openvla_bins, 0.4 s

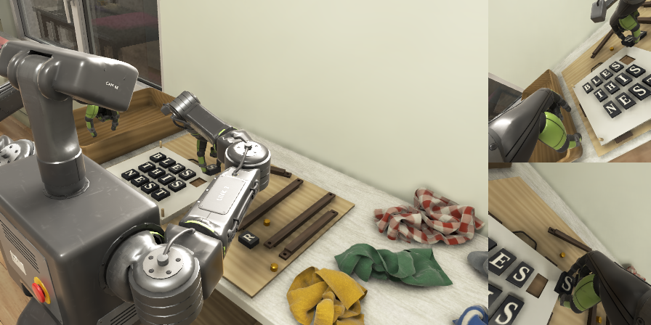R -93 11 1189, -2 93 37, 67 -26 70, 24, tips 15 20 124, 15 73 125, 6 45 63, -10 43 56, -22 42 50. L -408 -96 1199, -6 85 52, -66 35 -66, 30, tips 15 -15 124, 15 -78 125, 6 -43 74, -10 -41 66, -22 -39 59. Base. Camera 724, 5 -85 -52

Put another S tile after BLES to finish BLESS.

99 144 143 125 126 126 21 128 128 128 128 128 128 128 128 128 128 128 128 128 128 128 128 128 128 128 128 128 81 128 128 128 128 128 128 128 128 128 128 128 128 128 128 128 128 128 128
